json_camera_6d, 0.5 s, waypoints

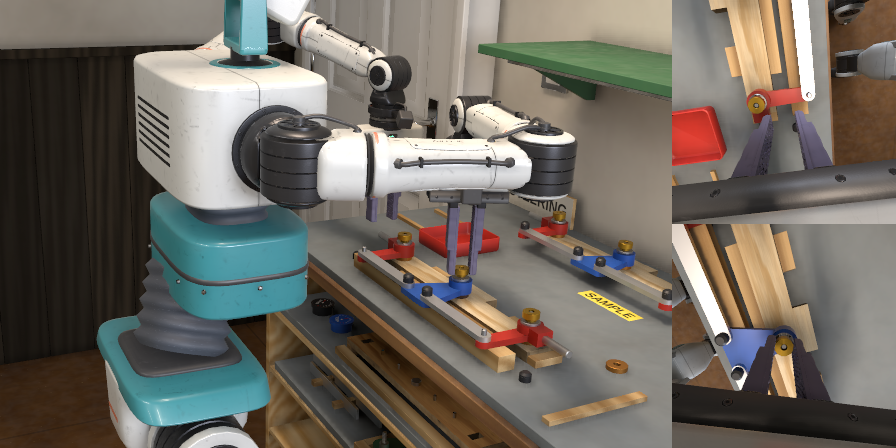R 212 71 1495, -3 95 32, 100 2 3, 24. L 85 -20 1646, -4 95 31, -90 11 -43, 32. Base. Camera 623, 3 -95 -32
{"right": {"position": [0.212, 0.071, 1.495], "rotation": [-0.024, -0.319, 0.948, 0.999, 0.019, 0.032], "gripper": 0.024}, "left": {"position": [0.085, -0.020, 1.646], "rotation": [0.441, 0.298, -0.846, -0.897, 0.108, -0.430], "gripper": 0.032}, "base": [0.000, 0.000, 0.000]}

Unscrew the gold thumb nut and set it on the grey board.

{"right": {"position": [0.212, 0.071, 1.495], "rotation": [-0.935, -0.132, 0.328, 0.353, -0.285, 0.891], "gripper": 0.000}, "left": {"position": [0.085, -0.021, 1.646], "rotation": [0.442, 0.297, -0.846, -0.896, 0.108, -0.430], "gripper": 0.032}, "base": [0.000, 0.000, 0.000]}
